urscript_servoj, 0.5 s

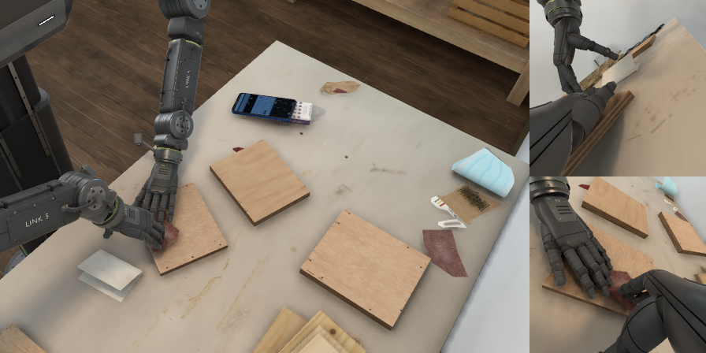R joints 64 35 -113 110 34 -45 55, 362 -49 44, -20 -9 -98, 68 70 -20, 81, tips 13 -11 103, 18 88 105, 3 91 105, -10 90 102, -24 88 86. L joints 13 43 -73 94 -15 2 48, 319 49 -29, 13 -38 -91, -49 78 -40, 25, tips 47 -87 63, 22 -120 81, 3 -129 85, -15 -122 82, -34 -103 71. Torso joints 861. Camera 865 -380 978, -32 52 -79, 81 58 5
servoj([1.1195, 0.6118, -1.9711, 1.9194, 0.5940, -0.7850, 0.9645]) # right
rq_move(0) # right
set_thumb([0.013, -0.011, 0.103]) # right
set_index([0.018, 0.088, 0.105]) # right
set_middle([0.003, 0.091, 0.105]) # right
set_ring([-0.010, 0.090, 0.102]) # right
set_little([-0.024, 0.088, 0.086]) # right
servoj([0.2260, 0.7490, -1.2789, 1.6462, -0.2671, 0.0372, 0.8461]) # left
rq_move(177) # left
set_thumb([0.047, -0.087, 0.063]) # left
set_index([0.022, -0.120, 0.081]) # left
set_middle([0.003, -0.129, 0.085]) # left
set_ring([-0.015, -0.122, 0.082]) # left
set_little([-0.034, -0.103, 0.071]) # left
set_torso([0.861])

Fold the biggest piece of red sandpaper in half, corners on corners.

servoj([1.0805, 0.6027, -1.9753, 1.8671, 0.5689, -0.7546, 0.9603]) # right
set_index([0.018, 0.090, 0.104]) # right
set_middle([0.003, 0.090, 0.105]) # right
set_ring([-0.011, 0.090, 0.102]) # right
set_little([-0.023, 0.088, 0.085]) # right
servoj([0.2562, 0.7483, -1.3156, 1.6392, -0.2540, 0.0207, 0.8634]) # left
rq_move(178) # left
set_middle([0.002, -0.129, 0.086]) # left
set_ring([-0.015, -0.110, 0.092]) # left
